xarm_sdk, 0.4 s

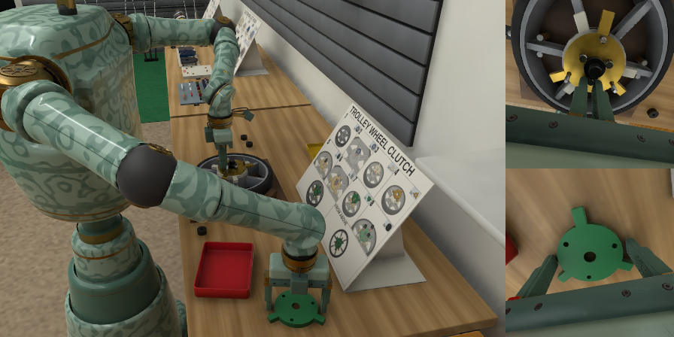R 549 -321 3, 0 0 -100, 100 0 0, 101. L 350 116 83, 0 0 -100, 26 -97 0, 8. Base. Camera 501 -909 679, -5 86 -51, 100 6 -1
right.set_servo_cartesian([549.1, -321.1, 2.6, -179.8, 0.1, 89.8])
right.set_gripper_position(779)
left.set_servo_cartesian([349.6, 115.9, 83.1, 179.8, -0.2, 15.0])
left.set_gripper_position(65)
base.move(0.0, 0.0, 0.0)

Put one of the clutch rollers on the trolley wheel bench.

right.set_servo_cartesian([549.6, -321.1, 11.0, -179.8, 0.1, 89.8])
left.set_servo_cartesian([349.4, 116.1, 90.2, 179.8, -0.3, 15.0])
left.set_gripper_position(0)
base.move(0.0, 0.1, 0.0)
